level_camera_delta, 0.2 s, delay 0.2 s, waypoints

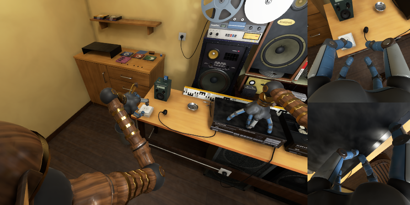R 608 697 579, 0 100 0, -45 0 -89, 6, tips 0 -14 180, 116 0 177, 1 12 179, -116 0 177. L -83 616 668, 48 71 52, 86 -50 -11, 62, tips 0 41 179, 40 0 178, 0 -40 179, -41 0 179. Camera 813, 0 66 75, 100 0 0

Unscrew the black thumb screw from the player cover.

R501500499500501500509t500494500i502500499m499506500r498500499 L501500500500500500501t500501500i500500500m501499500r500500500
